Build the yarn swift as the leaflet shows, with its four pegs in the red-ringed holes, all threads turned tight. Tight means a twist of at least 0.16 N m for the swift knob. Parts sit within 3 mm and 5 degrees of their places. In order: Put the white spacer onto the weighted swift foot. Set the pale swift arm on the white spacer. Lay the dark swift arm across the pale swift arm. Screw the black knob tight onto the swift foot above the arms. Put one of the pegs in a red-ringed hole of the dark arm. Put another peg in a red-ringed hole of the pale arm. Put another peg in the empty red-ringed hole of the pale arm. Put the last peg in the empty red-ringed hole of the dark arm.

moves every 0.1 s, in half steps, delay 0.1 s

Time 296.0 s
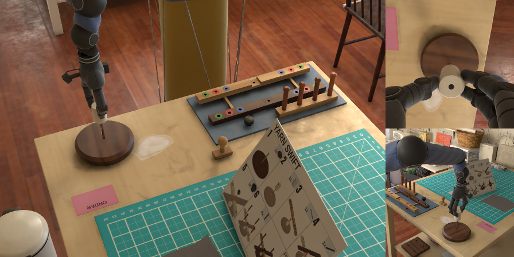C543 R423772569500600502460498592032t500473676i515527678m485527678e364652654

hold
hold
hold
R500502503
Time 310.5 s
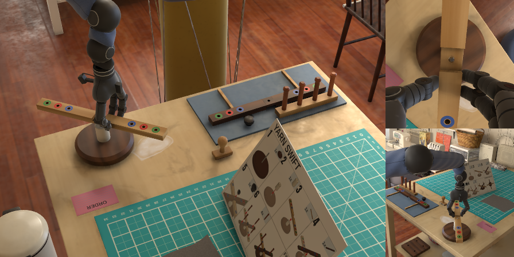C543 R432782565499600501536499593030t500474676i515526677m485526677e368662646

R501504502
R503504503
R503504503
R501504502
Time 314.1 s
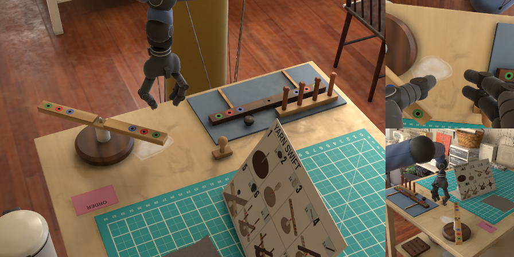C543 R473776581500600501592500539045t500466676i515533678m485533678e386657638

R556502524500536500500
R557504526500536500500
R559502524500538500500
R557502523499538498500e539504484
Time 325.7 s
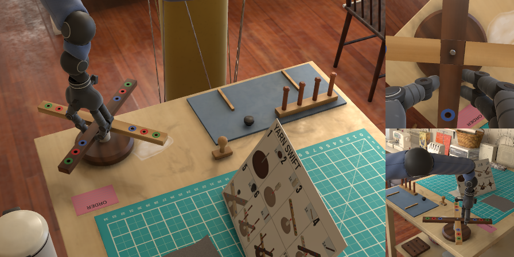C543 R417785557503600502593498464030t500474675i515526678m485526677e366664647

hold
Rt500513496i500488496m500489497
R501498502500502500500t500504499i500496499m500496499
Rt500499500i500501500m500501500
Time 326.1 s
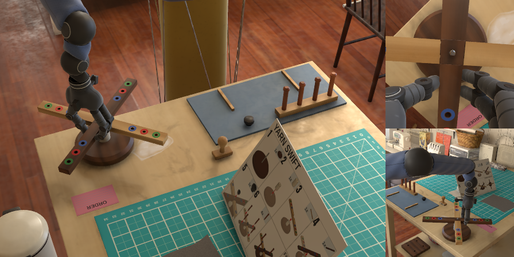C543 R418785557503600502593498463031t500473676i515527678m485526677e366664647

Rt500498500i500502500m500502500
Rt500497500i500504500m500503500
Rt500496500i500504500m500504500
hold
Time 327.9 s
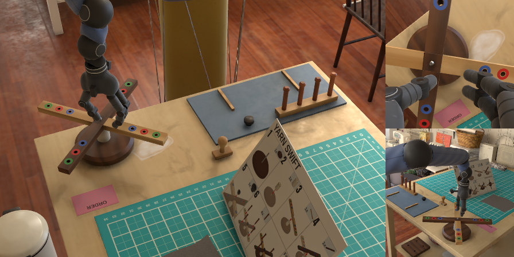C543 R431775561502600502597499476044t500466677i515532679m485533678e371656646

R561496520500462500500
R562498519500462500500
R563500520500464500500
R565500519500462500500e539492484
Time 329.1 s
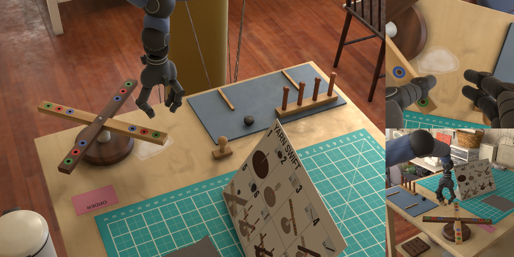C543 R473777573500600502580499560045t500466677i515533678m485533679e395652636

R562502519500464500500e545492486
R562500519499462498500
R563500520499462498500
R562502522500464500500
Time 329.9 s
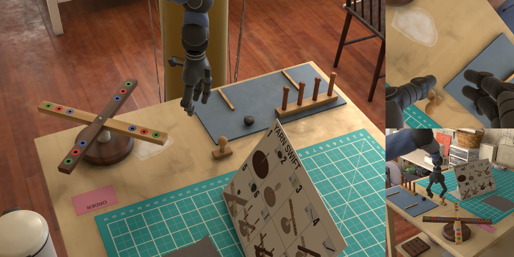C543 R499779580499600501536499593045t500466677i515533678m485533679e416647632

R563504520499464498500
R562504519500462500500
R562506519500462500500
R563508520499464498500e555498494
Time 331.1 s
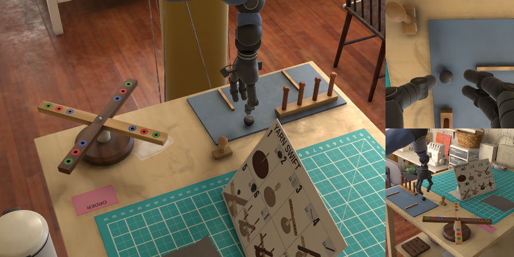C543 R537790591500600500465500594045t500466677i515533678m485533679e449650627

R512528505
R504520505
R503508503500498500500
hold
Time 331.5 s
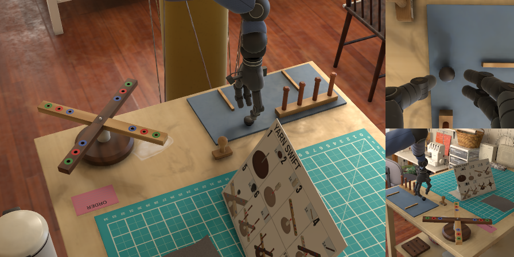C543 R539796592500600500465500594045t500466677i515533678m485533679e451653626

R503496503
hold
hold
hold
R502502499
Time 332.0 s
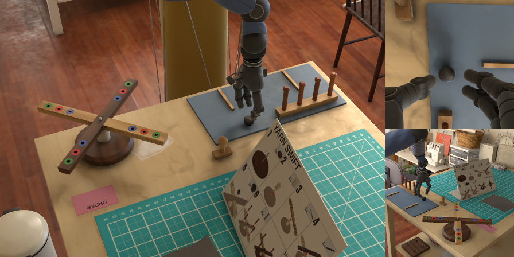C543 R539796592500600500464500593045t500466677i515533678m485533679e451653626

R503510495
R504522492
R504532492
R505534496
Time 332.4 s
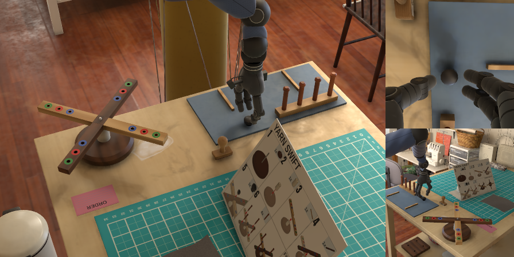C543 R540801590500600500464499593045t500466677i515533678m485533679e452657625

R503530500t500504500i500496500m500495500
R501518502497502500500t500512500i500488500m500487500
R500512503t500512500
Rt500503499i500498500m500497499
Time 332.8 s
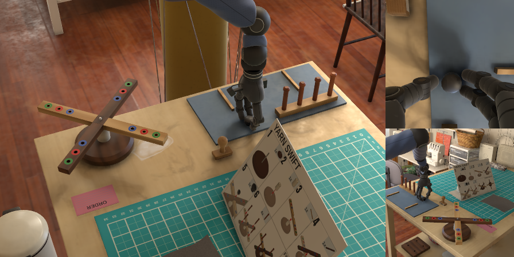C543 R540806590500600500465500594027t500475677i515525678m485524679e453661624

Rt500508497i500494498m500493497
Rt500514495i500490497m500489496
Rt500513496i500490497m500490497
Rt500512496m500490497
Ri500490497
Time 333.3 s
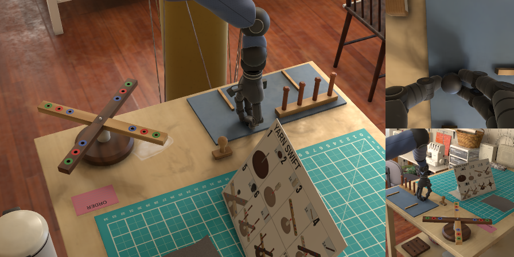C543 R540806590500600499465500594024t500477676i515523678m485522678e453661624

R503496503
R503488503
R501476502
R497458503e496476508
R493444504e490468510
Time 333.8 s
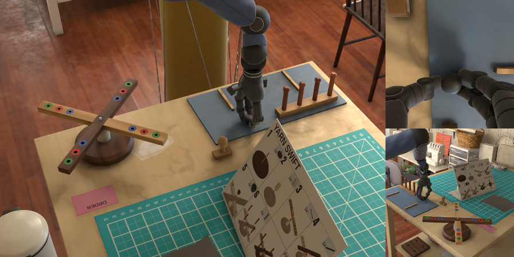C543 R540803590500600499465501594023t500477676i515523678m485522678e452657625

R483434501500496500500e480460514
R472436497500494500500
R461442496501488502500
R452448495501482502500
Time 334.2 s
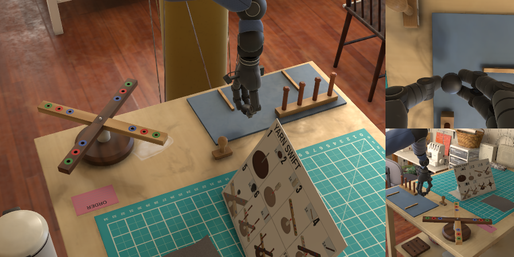C543 R535790589500600499462501592023t500477676i515523678m485522678e445648628

R444454492501476502500e440488505
R435462494500472500500t500513496m500489497e433498503
R424468492501468502500t500514495i500489496e430492509
R418472492501466502500t500516494i500487496m500487496e423504507
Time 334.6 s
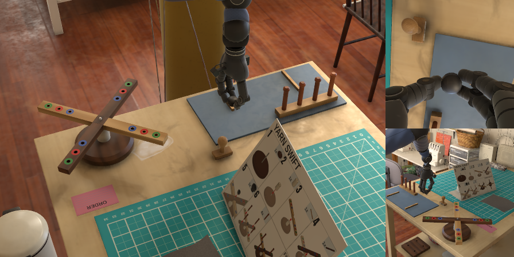C543 R522781587500600499445501584023t500477676i515523678m485522678e431644631

R413476491501464502500t500518493i500485495m500485495e420506509
R409482490501464502500e415510510
R409484490501464502500i500485495m500485495e418516510
R410488488498464501500e421514513
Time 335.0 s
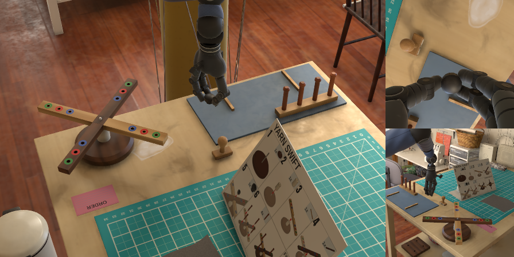C543 R505777585500600500427500569023t500477676i515523677m485522678e417644633

R409490487498464501500e421524513
R411490490501464502500e423520517
R407492491501464502500e435504522
R410488491500464503500e432512522
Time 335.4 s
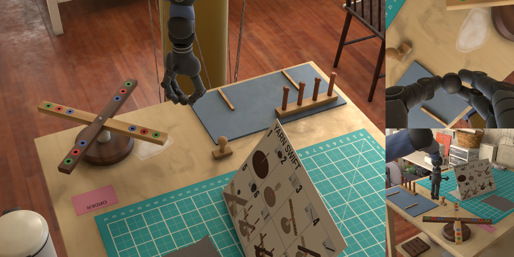C543 R485776582501600500411501546023t500477676i515523677m485522678e398648637

R410488491500464503500e428526520
R409492490501466502500
R410492488500466500500
R411490490498464501500
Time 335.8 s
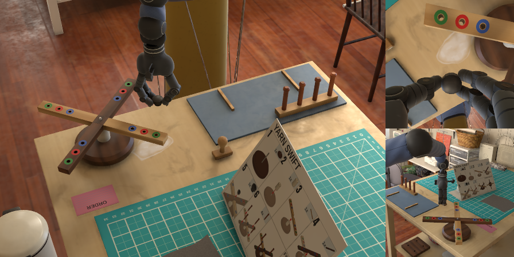C543 R465774579500600500402500521023t500477676i515523677m485522678e383650642

R409490490500462503500
R410492491500464503500e449512526
R410494491500466503500e442526527
R411494490498468501500
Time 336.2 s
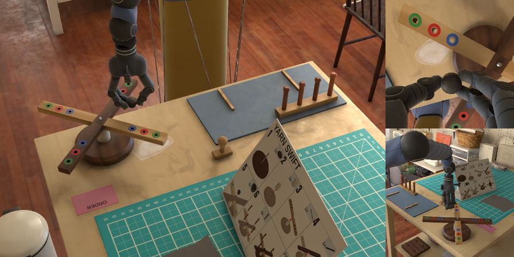C543 R445773577500600500400500494023t500477676i515523677m485522678e371650649

R420496491500476503500
R431498492501484502500
R447502495501490502500
R459506497
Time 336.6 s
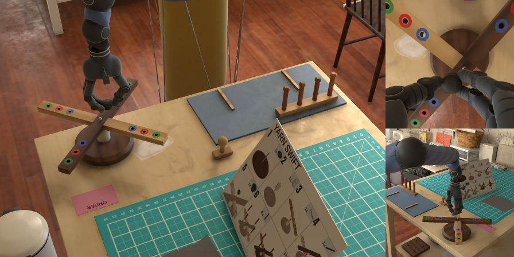C543 R425773574500600500403500474023t500477676i515523677m485522678e360653656

R479510499
R493510501498500501500
R500504503
hold
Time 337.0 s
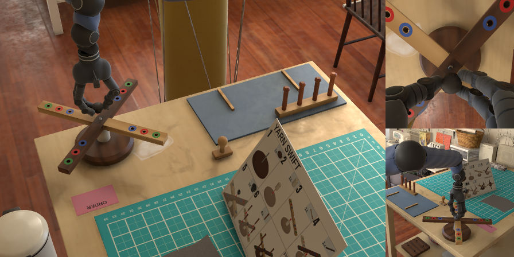C543 R421775573500600500404500473023t500477676i515523677m485522678e359655656

R503496503
hold
hold
R504498499
R506498495
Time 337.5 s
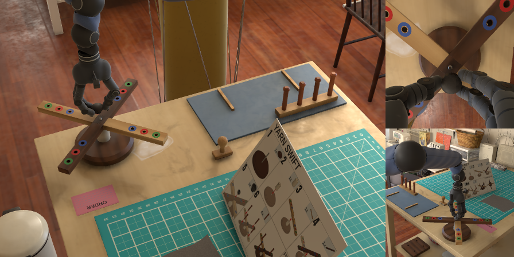C543 R421776573500600500404500473023t500477676i515523677m485522678e359655656

R506498492
R506500492
R506500492
R506500492
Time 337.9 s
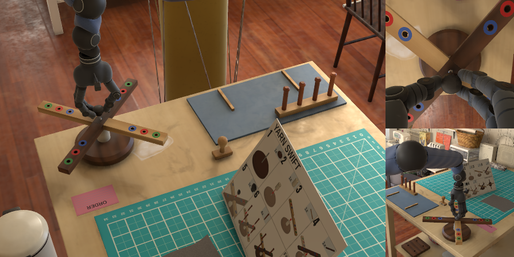C543 R422776571500600500404500473023t500477676i515523677m485522678e360655655

R505500493
R505500496
R504500499
R503500500
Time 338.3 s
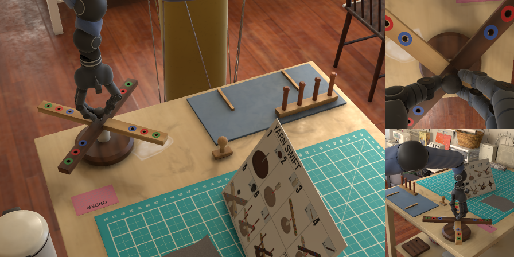C543 R423777569500600500404500473023t500477676i515523677m485522678e362656654

R501502502
R501504502
R503504503
R503502503
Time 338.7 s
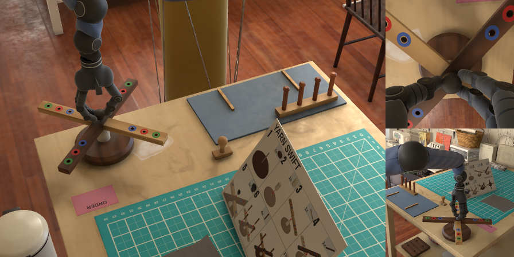C543 R423778569500600500404500473023t500477676i515523677m485522678e362656653

R501500502
R503496503
Rm500486496
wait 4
R503498500499540498500
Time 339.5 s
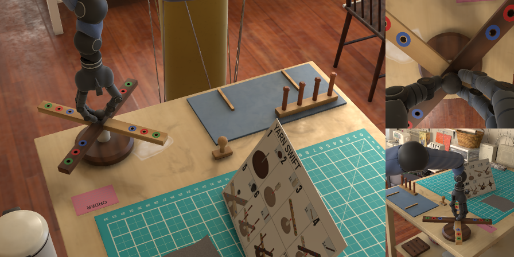C543 R423778569500600500404499473023t500477676i515523677m485522678e362656653

R503498500499582498500i500484494
R503498500499598498500
R503498500500598500500e495526494
R503498500500600500500
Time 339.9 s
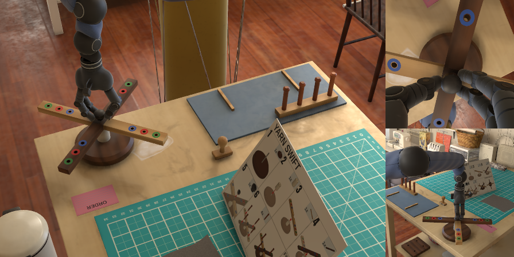C543 R423779569500600499404500529023t500477676i515523677m485522678e360660653

R501498502499600498500e495522497
R501498502499600498500
R501498502499598498500
R501498502499598498500e493526495
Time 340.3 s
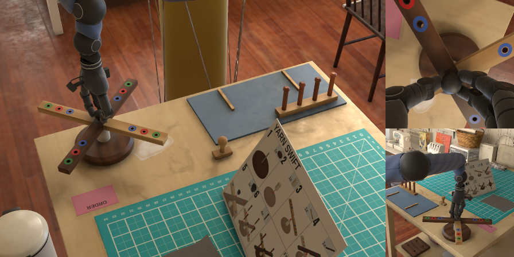C543 R423779568500600500457500590023t500477676i515523677m485521678e358666652

R501498504500598500500
R501498504500600500500e496522495
R501498504499600498500
R501498504499598498500e496520498
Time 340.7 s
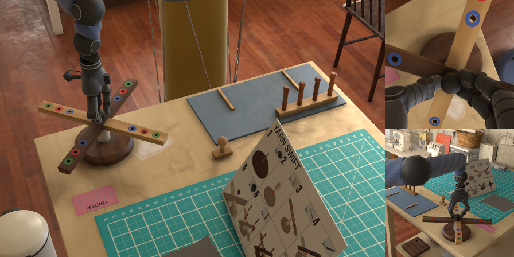C543 R422779568500600499529501596023t500477676i515522677m485521678e357670652

R501498504500598500500
R502498506500598500500
R502498506500598500500e497518497
R502498506500600500500
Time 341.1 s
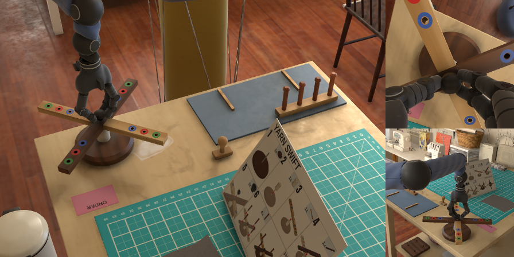C543 R422779569500600499586500552023t500476676i515522677m485521678e356673652

R502498506500598500500
R502498506500598497500e497518497
R502498506500594497500
R505498506500592500500e503498497
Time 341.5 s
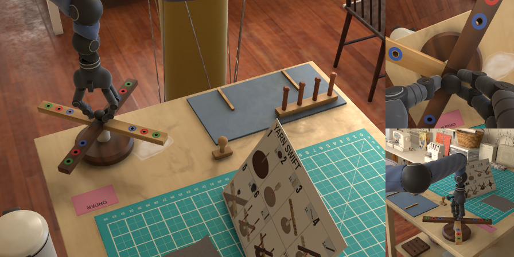C543 R422779569500600500600500491023t500476676i515522677m485521678e355675652

R505498506500594500500e507490496
R505496506500596500500e503500497
R505496506500598497500e499512498
R505496506500598497500e497518497
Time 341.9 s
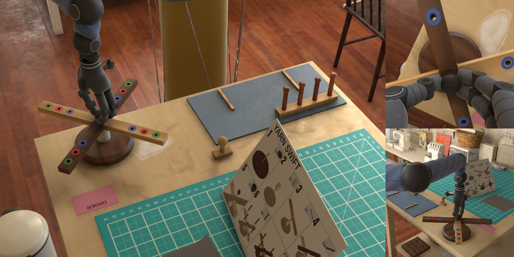C543 R422779569500600500563500422023t500476676i515522677m485521678e355675653

R507496505500596500500e505498496
R507496505500594500500e507490496
R507494505499588498500e506490498
R505494503499578498500e508474501
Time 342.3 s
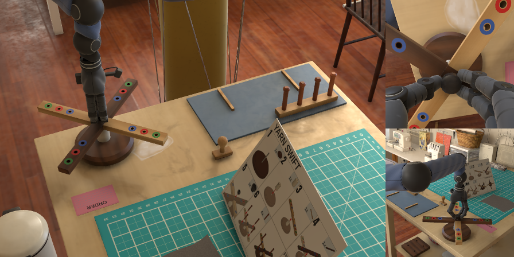C543 R422779569499600500506500400023t500477676i515522677m485521678e355674652

R505494503499560498500e514464499
R505494503500532500500
hold
hold
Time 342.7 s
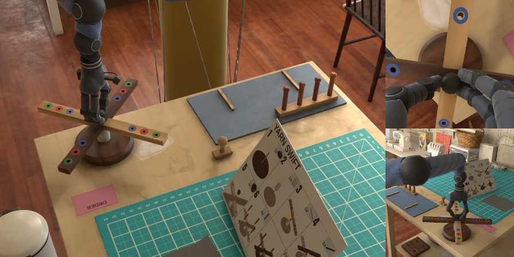C543 R423779570499600500470500405023t500477676i515522677m485521678e357668653

R504496502499500498500t500515495i500487496m500488496
R504498502499502498500t500506498i500495498m500495498
Rt500499500i500501500m500501500
R504498502500494500500t500498500i500502500m500502500
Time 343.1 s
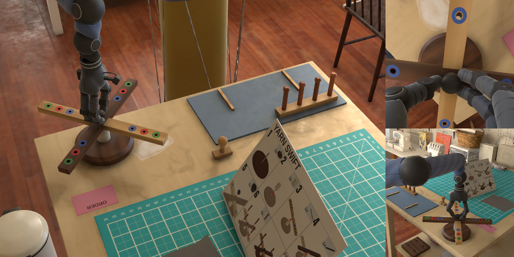C543 R423779570500600500469500405024t500476676i515523678m485522678e357668653

R504498502500460500500t500497500i500503500m500503500e506492498
R503498503500424500500t500497500i500503500m500504500
R503496503500404500500t500497500
R500496503500402500500t500499500i500501500e507486499
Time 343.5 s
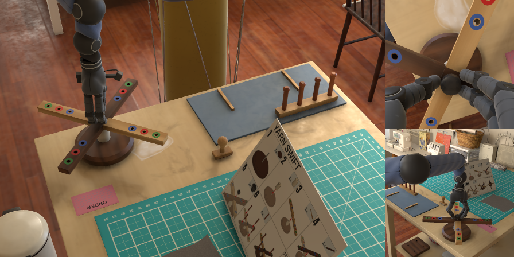C543 R423779570500600500505500400031t500473676i515526678m485526678e357666653

R498496501498402501500m500502500
R500496503498402501500t500499500e512480498
R501496502501402502500i500501500
R503494500501402502500
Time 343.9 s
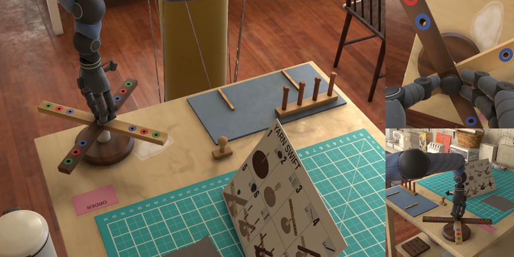C543 R422779569500600500577500436034t500471676i515527678m485528678e360661653

R501496502498402501500e510486497
R500496500498404501500
R500496500500402500500e513482497
R503498500500402500500
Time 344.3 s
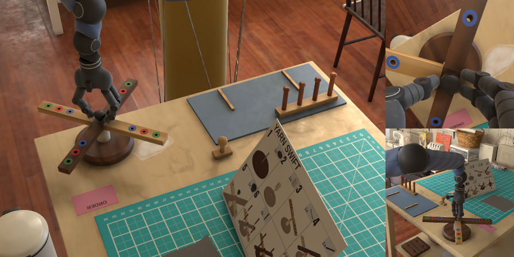C543 R422779569500600500600500504035t500471676i515528678m485528679e361657653

R503496500498404501500e516480497
R503496500498402501500
R503494503500402503500
R503494503501404502500e520476496
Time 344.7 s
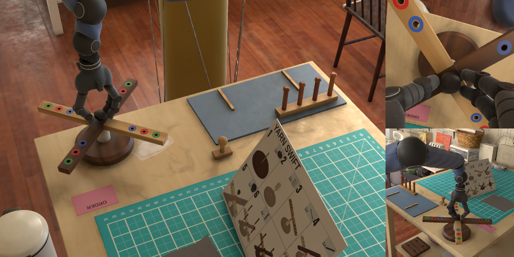C543 R422779569500600500578500563035t500471676i515528678m485528679e364653653

R504496502500402500500
R503496500498400501500
R504498502498400501500e522480495
R503498503500398500500
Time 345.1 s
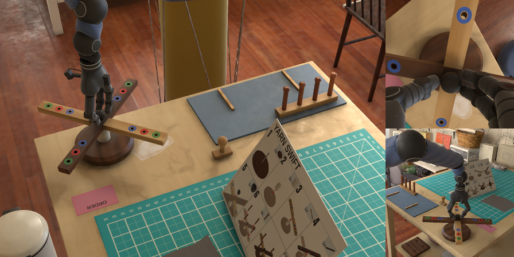C543 R423779568500600500515500599035t500471676i515528678m485528679e367647654

R504494502500398500500
R504496505498400501500
R504496505498402501500e509496495
R503496503500404500500e501508494
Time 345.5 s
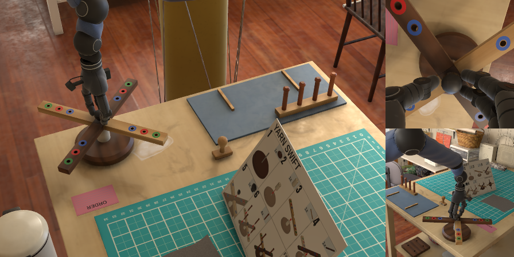C543 R423779569500600500436500577035t500471676i515528678m485528679e372641654

R503496503500402500500e501510494
R501498504498402501500e502506496
R502496506498404501500e501508494
R504496505501402502500e501508494
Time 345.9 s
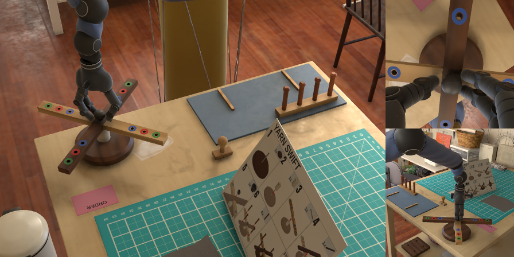C543 R423779569500600499403500523035t500471676i515528678m485528679e371641654

R503496503501404502500t500502500i500498500m500496499e501510494
R501496504500412500500t500504500i500496500m500494499e488524495
R501496504500424500500i500496500e473542496
R501498504500452500500t500504500i500496500m500501500e479538494
